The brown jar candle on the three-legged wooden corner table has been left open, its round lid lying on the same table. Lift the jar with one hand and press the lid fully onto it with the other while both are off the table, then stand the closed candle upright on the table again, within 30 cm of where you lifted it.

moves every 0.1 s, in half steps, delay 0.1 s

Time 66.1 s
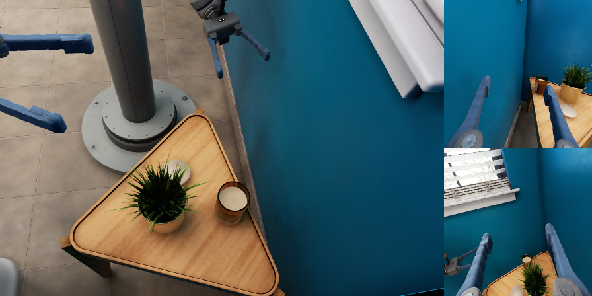C560 R455587326600507494493504400124e341598396 L525654405543507410410513458124e503600531

hold
R505508504500502503500 L493500492500502500500
R514520508499504507497 L480500480503504500497
R524548521499508514500 L466502456507508501500
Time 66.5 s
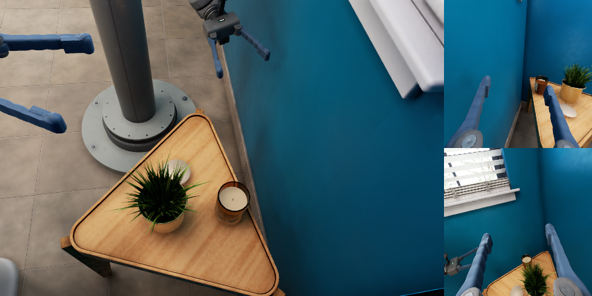C560 R455587326599508493493504400124e341598396 L525654405542507410410513459124e503600530

R531578535500514523494 L452508432512512501496
R532604550501518528500e488516544 L450516415513514503500
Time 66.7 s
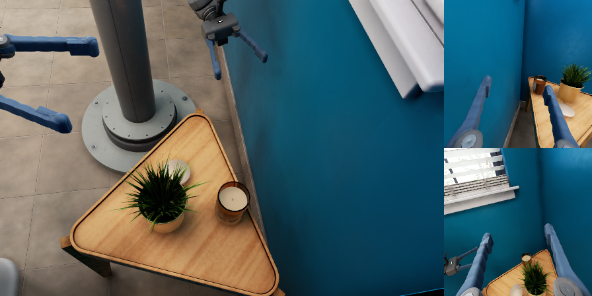C560 R457591328599512491491503400118e340599398 L522655402541509409409514461119e501602528

R524618560501522531500e488522557 L453524407516518502500
R515624565501522528500e493528571 L468532408518518504500
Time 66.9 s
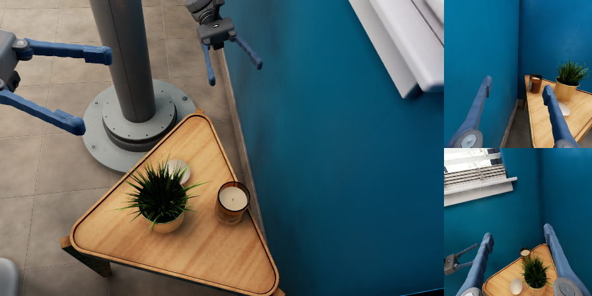C560 R460600332597520486485502401118e339600402 L518656395537512408408515465119e499605524

R508628567502522527496e500532581 L481536411519518505496
R501630567503522525500e510536591 L491538414518518506500
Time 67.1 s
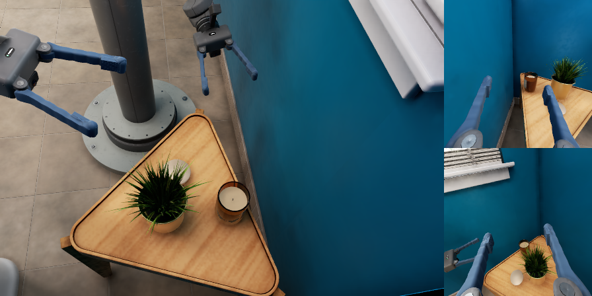C560 R461610337594527480479501402115e339603408 L515659387532517407406516470115e497607519

R499630566506522525500e522540601 L497540416518516506500
R496632563506522525500e533540607 L505542420519516508500
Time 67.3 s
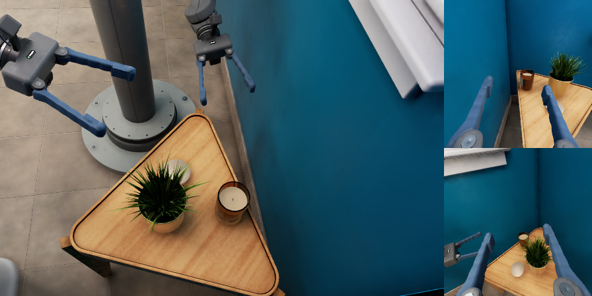C560 R461620342591534475473501404114e340606416 L514662380528522406404516475115e496610514

R497634559507520523497e549540615 L509542418521516506496
R498636554507520523500e570540624 L513540419521516509500
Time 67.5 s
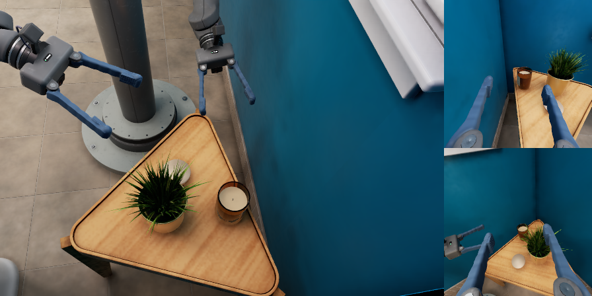C560 R461631347587540470467500405111e343609424 L515665373523527407403515480111e492612508

R502638550509522525500e597538635 L515540420521518509500
R508640545510524523500e622532639 L515542420523516510500
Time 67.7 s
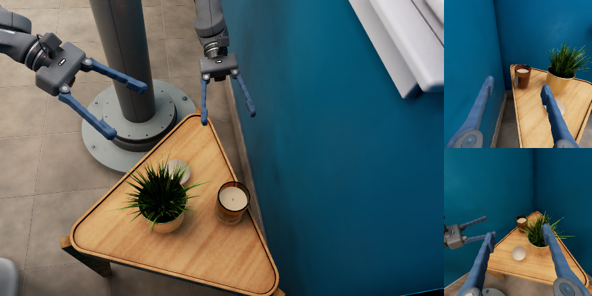C560 R461641352583546467462500407111e349612434 L516668366519532407402514485111e483614499

R513642538511524524496e633522625 L515542420524518511497
R521644532511524524500 L514538414524516511500
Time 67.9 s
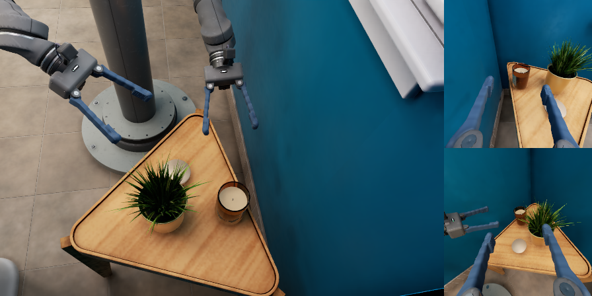C560 R462653355577551463457500410108e360614445 L517671360513538408401513491108e479615489

R527642521511524524500e644504575 L515532413527518511500
R539638512513524523500e653496551 L514524411527516511500
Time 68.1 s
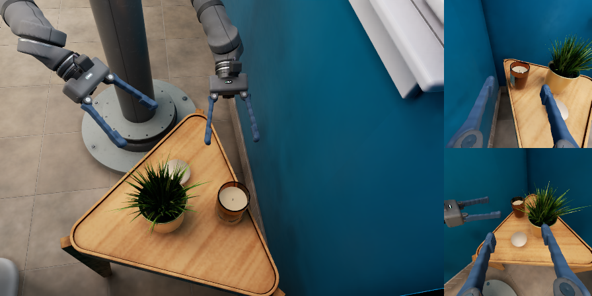C560 R463664357571557460451500413107e370615451 L518674353507544410401510497108e479616479

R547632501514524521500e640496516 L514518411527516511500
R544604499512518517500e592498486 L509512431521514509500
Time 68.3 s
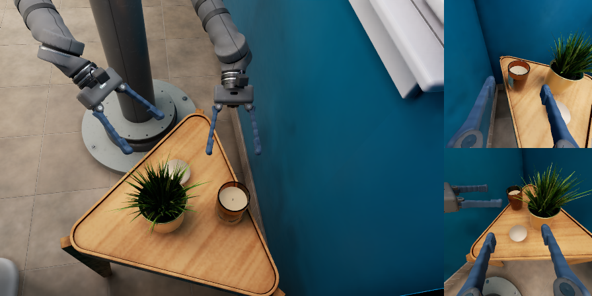C560 R466675358565563457445500416107e382615454 L519676346501550414400507502108e482615469

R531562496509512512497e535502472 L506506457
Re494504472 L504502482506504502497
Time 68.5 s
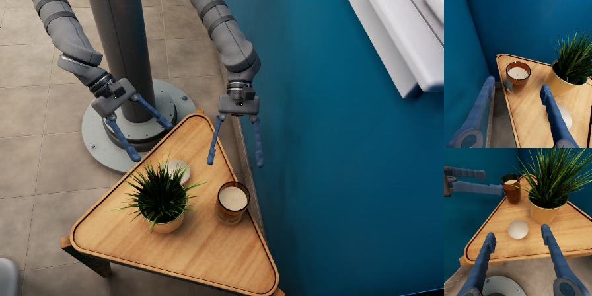C560 R470684358560567457441500419107e386615451 L520677340497555417400504506108e484615463

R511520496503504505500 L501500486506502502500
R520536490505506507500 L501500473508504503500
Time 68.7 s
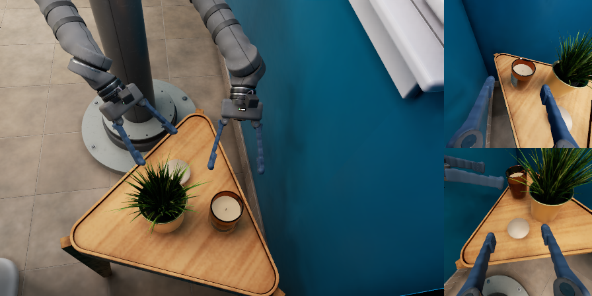C560 R471686358558569456440500420107e385615449 L520677339496556417400503508108e485614462

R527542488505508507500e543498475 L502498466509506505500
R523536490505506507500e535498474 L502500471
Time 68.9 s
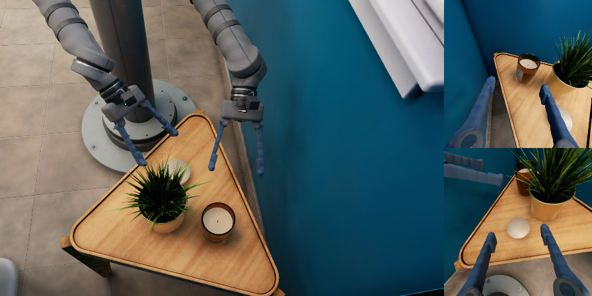C560 R473689357556570456439500421104e389615447 L520677336494558419400502509105e486614458

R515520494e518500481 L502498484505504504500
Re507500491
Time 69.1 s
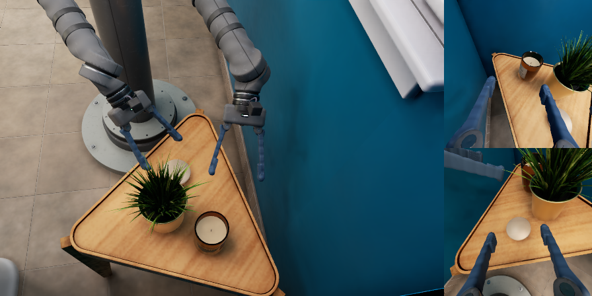C560 R475692356554572456437500422104e391615445 L521677334492560420401501510105e488613456

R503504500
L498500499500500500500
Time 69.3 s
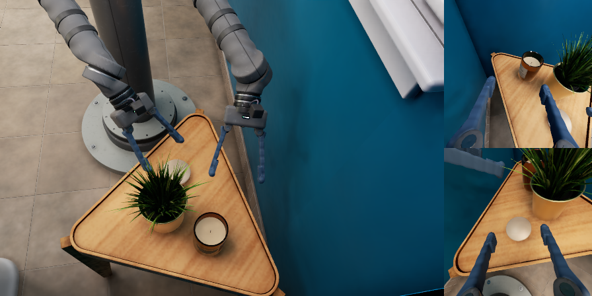C560 R475692356554572456437500422104e391615445 L521677334491560420401500511105e488613456

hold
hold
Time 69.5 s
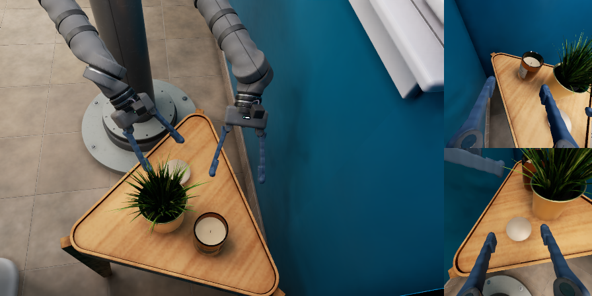C560 R475693356554572457437500422104e391615445 L521677334491560420401500511105e488613455

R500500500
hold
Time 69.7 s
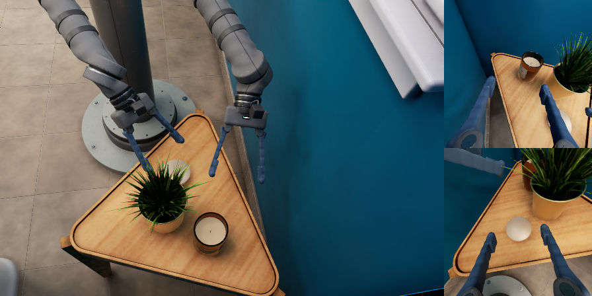C560 R475693356554572457437500422104e391615445 L520677334491560420401500511105e488613456

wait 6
L500502487503502502493
L498502470508504503469
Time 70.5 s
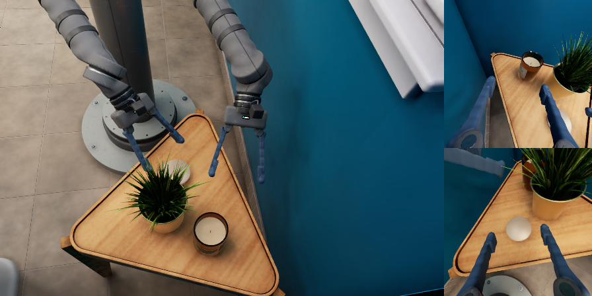C560 R475693356554572457437500422104e391615445 L520677333491560421401500511105e488613455

L496502441513506506500
L491502414518506506460
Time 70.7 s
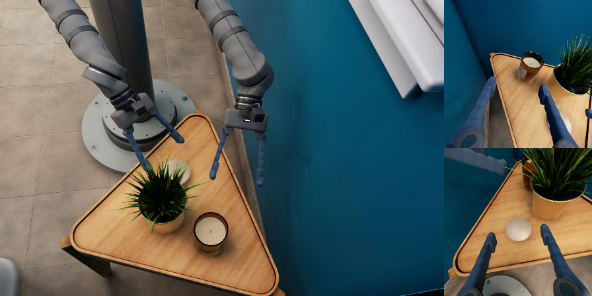C560 R475693356554572457437500422104e391615445 L520677330489562422401498512076e490612451

L486500392516498502473
L481500386511490499478
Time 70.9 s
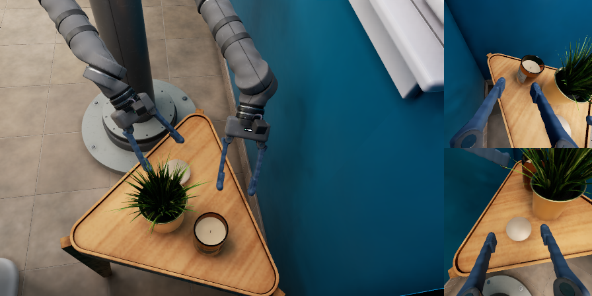C560 R475693356554572456437500422104e391615445 L519678322487566426401496513049e493608441

L478500399505484494500
L480498418502482491500
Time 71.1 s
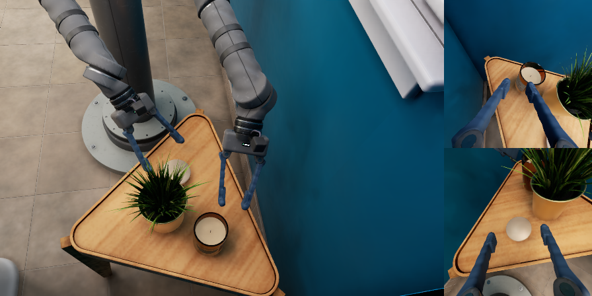C560 R475693356554572456437500422104e391615445 L518678313491567426400497509038e494603432

L484498446501484493500
L490498467499488494500
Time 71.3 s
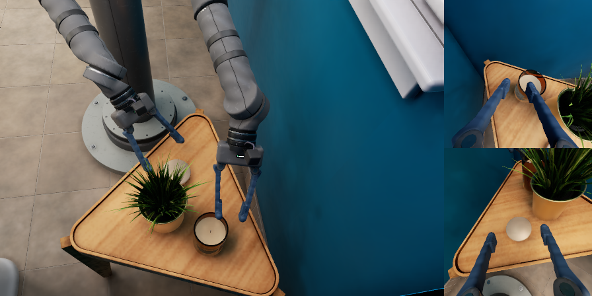C560 R475693356554572456437500422104e391615445 L516678307496567426400499505038e493600427

hold
hold
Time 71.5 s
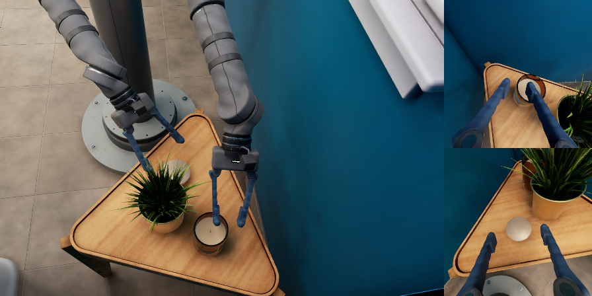C560 R475693356554572457437500422104e391615445 L515678306498567426400500502038e492599426

hold
hold
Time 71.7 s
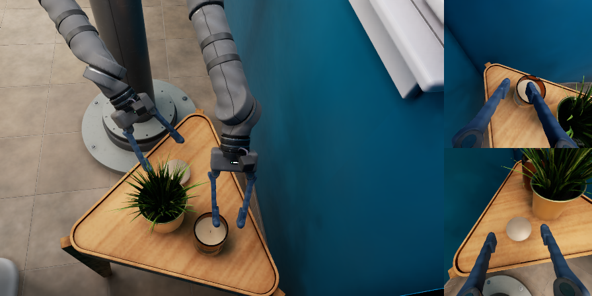C560 R475693356554572457437500422104e391615445 L515678305499567426400500502038e492599426

hold
L500500500
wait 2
L499502492500500500496
L500506484500500500493
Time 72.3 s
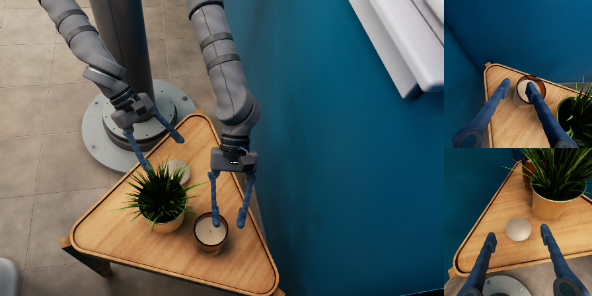C560 R475693356554572457437500422104e391615445 L515678305499567426400500502038e492598425

L499516482
L501528486
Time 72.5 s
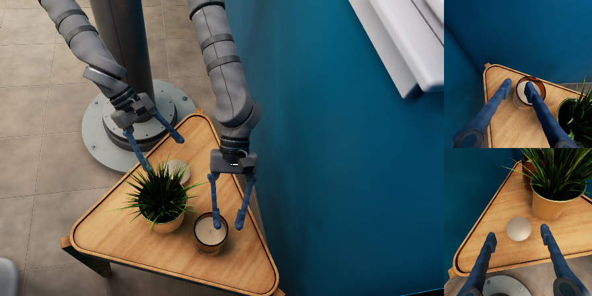C560 R475693356554572457437500422104e391615445 L515678304499567426400500502031e494596423

L499530492
L500528497
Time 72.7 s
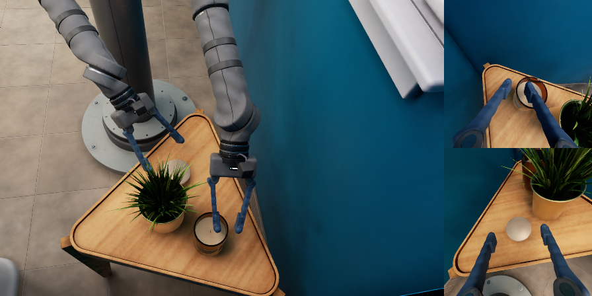C560 R475693356554572457437500422104e391615445 L515681303499567426400500502031e497593420

L502518501
L503512502
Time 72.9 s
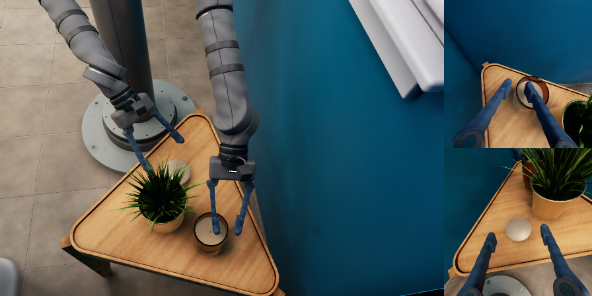C560 R475693356554572457437500422104e391615445 L515683303499567426400500502031e500591417

hold
hold
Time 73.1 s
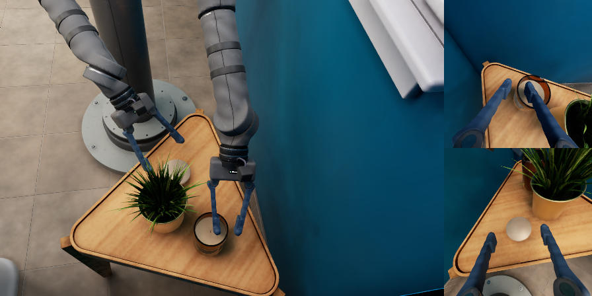C560 R475693356554572457437500422104e391615445 L515684303499567426400500502031e500590417

hold
L500500500500500500469
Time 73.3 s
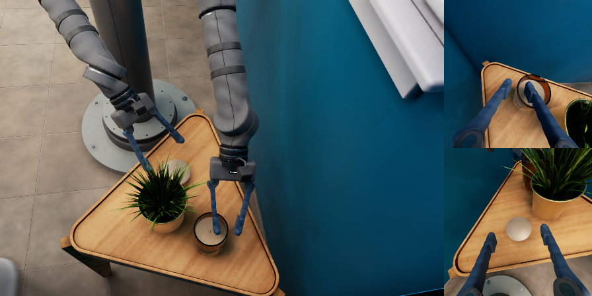C560 R475693356554572457437500422104e391615445 L515684303499567426400500502031e501590416

hold
hold
hold
